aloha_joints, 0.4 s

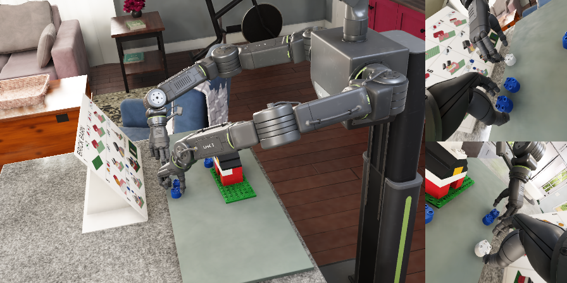R joints 81 26 -94 51 125 -62 -72, 628 -130 66, 0 0 -100, 11 99 0, 45, tips 13 11 104, 20 68 105, 5 68 105, -8 34 55, -18 33 50. L joints 92 15 -120 69 100 -26 5, 622 -2 43, 0 0 -100, -67 75 0, 44, tips 13 -11 105, 20 -68 105, 5 -68 105, -9 -34 55, -18 -33 50. Torso joints 810. Base. Camera 670 1156 853, -13 -86 -50, -97 21 -9
[1.604, 0.259, -2.092, 1.207, 1.737, -0.461, 0.091, 0.55, 0.013, -0.011, 0.105, 0.020, -0.068, 0.105, 0.005, -0.068, 0.105, -0.009, -0.034, 0.055, -0.018, -0.033, 0.050, 1.416, 0.460, -1.648, 0.882, 2.180, -1.087, -1.249, 0.56, 0.013, 0.011, 0.104, 0.020, 0.068, 0.105, 0.005, 0.068, 0.105, -0.008, 0.034, 0.055, -0.018, 0.033, 0.050, 0.810, 0.000, 0.000, 0.000]

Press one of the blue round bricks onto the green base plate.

[1.583, 0.253, -2.095, 1.194, 1.725, -0.448, 0.093, 0.35, 0.013, -0.017, 0.105, 0.020, -0.060, 0.106, 0.005, -0.061, 0.105, -0.008, -0.034, 0.055, -0.018, -0.033, 0.051, 1.416, 0.460, -1.648, 0.883, 2.180, -1.087, -1.249, 0.56, 0.013, 0.011, 0.105, 0.019, 0.068, 0.105, 0.005, 0.068, 0.105, -0.008, 0.034, 0.054, -0.018, 0.033, 0.050, 0.810, 0.000, 0.000, 0.000]
